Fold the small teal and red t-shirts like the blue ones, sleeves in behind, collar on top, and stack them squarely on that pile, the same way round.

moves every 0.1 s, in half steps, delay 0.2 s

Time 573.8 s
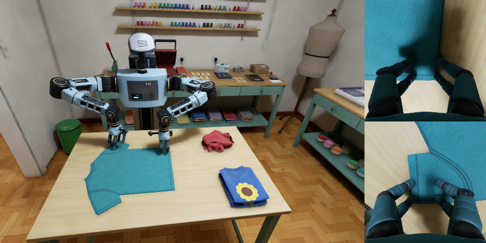C532 R410693494500600500460500408037t519473631i519527631m481527631r481473631e340608504 L482693486500600500487500599038t519527631i519473631m481473631r481527631e545613521

R499502502 L499502502
R499504502
R499506502 L499506502
R501506503 L501506503
R499508502 L501508503
R499510502 L499510502
Rr500499500
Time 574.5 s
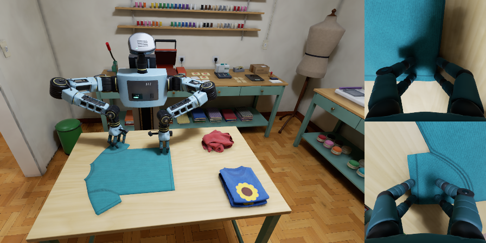C532 R410694494500600500460500408037t519473631i519527631m481527631r481473631e340608503 L482694486500600500487500599038t519527631i519473631m481473631r481527631e545613521

Li500499500m500499500
Rt500499501
hold
Lm500499501
Rr500498501
R500508500t500503500i500494499m500494499r500504500 L502506501t500496499i500504500m500504500r500494499
R500504500t500509498i500485496m500485496r500513497 L502504501t500489497i500515496m500515496r500484495
Rt500518494i500473490m500473490r500526491 L499502502t500480494i500528490m500528490r500471489
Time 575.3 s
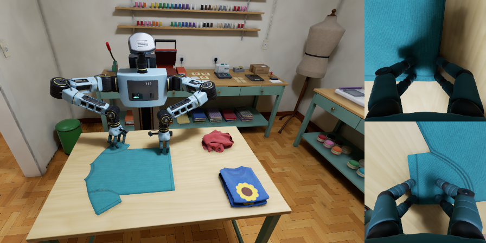C532 R410694494500600500460500408037t519474631i519527631m481527631r481474631e340609503 L482694486500600499487501599038t519527631i519473631m481473631r481527631e545613521

R499502502t500526489i500464481m500464481r500537481 Lt500474489i500538481m500538481r500463480
Rt500518493i500475488m500475488r500525488 Lt500482493i500526488m500526488r500475488
Rt500506499i500492498m500490497r500511496 Lt500493499i500509498m500513496r500488497
Rt500502501i500498501m500496500r500505499 L501498503t500497501i500503501m500507499r500494500
Rt500500502i500501503m500499502r500502501 Lt500499501i500500502m500504500r500497501
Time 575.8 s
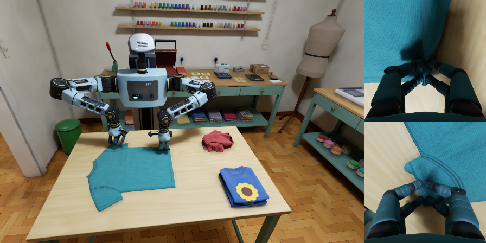C532 R410694494500600500460500408000t519489626i519506624m481508625r481491626e340609503 L482695485500600500487500599000t519510626i519494624m481491626r481507625e545613521

Rt500499501i500502502m500500501r500501501 Lt500500501i500499501m500503499r500499500
Rt500496502i500507503m500505503r500496502 Lt500504502i500494503m500498501r500504502
Rt500492502i500512503m500510503r500491503 Lt500509502i500488503m500492502r500510502
Rt500492502i500513503m500512503r500489503 Lt500510502i500487504m500490503r500512503
Rt500492502m500511503r500490503 Lt500509502i500489503m500489503r500511502
Rt500494502m500508502r500491502 Lt500506501i500491502m500491502r500506501
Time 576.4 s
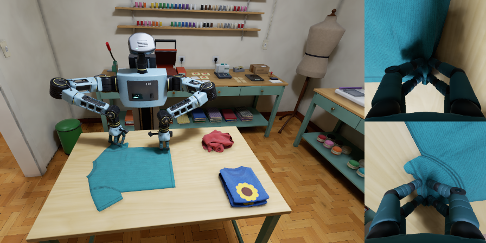C532 R410694494500600500460500408009t519486630i519511629m481512629r481488629e340609503 L482694486500600500487500599008t519513630i519489629m481488629r481511629e545613521

Rt500501500i500497500m500497500r500502500 Lt500502500i500498501m500497501r500499500
Rt500507498i500488497m500488497r500511497 Lt500495498i500507498m500507498r500491498
Rt500513495i500481493m500479492r500520492 Lt500488496i500517494m500517494r500482494
Rt500513496i500481493m500480492r500520492 Lt500482493i500526488m500526488r500474488
Rt500506498i500491497m500490496r500510496 Lt500485494i500522489m500522489
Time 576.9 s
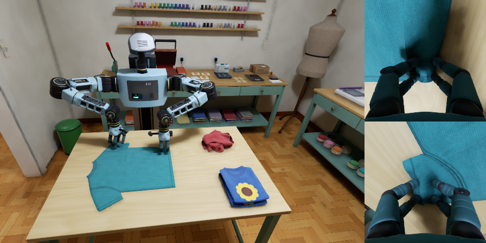C532 R410694495500600500460500408018t519482630i519516630m481517631r481483630e340609503 L482694486500600500487500599023t519521631i519482631m481481630r481518630e545613521

Rt500502501i500498500m500495499r500506499 Lt500492498i500511496m500515494r500487494
R499500502t500500501i500500501m500498500r500503500 Lt500495500i500507498m500512496r500490497
Rt500496502i500504503m500503502r500496502 Lt500494498i500509496m500514494r500488495
Rt500502500i500496500m500495499r500504499 Lt500489496i500516492m500520490r500481491
Rt500507497i500489495m500488495r500512495 Lt500487494i500519489m500523487r500478488
Rt500514494i500479489m500479489r500521489 Lt500484492i500522486m500526484r500475485
Rt500517491i500475484m500474484r500526484 Lt500482490i500526482m500530480r500471481
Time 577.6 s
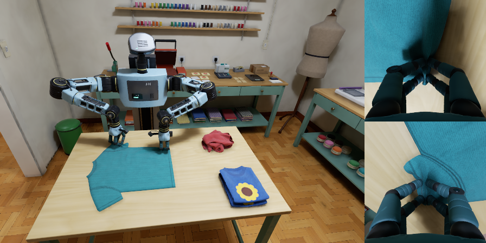C532 R410694494500600500460500408002t519489629i519507629m481509629r481491629e340609503 L482694486500600500487500599000t519510628i519494627m481491629r481508628e545613521

Rt500522488i500469478m500468478r500532478 Lt500480489i500528480m500532478r500469479
Rt500522487i500469477m500467477r500533477 Li500529479m500533477r500469478
Lt500479488
Rt500523487m500467476r500533476
hold
hold
Ri500468476
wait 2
R500498500
R500496500 L499498502
R501488498500498500500 L500494500
R501480496500496500500 L500490500
R503472490503494499500 L501488498502500501500
R502464486503490499500 L501486496504500501500
R503458478505486497500 L502482494506500500500
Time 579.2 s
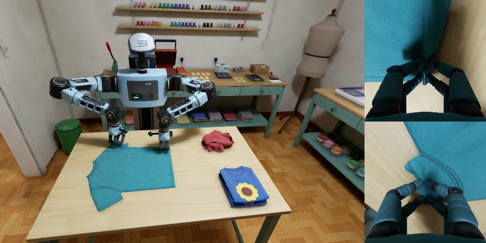C532 R410693494500600500461500408000t519490629i519506628m481508629r481492629e340608504 L482694485500600500487500599000t519510628i519495627m481491629r481508628e545613521

R505454472505482497500 L502480492508500500500r500468478
R505454464507478498500 L501480490510500501500
R507456458507474498500 L502482486510500501500
R507460452509472497500 L503482484512500502500
R508464448509470497500 L503484484512500502500
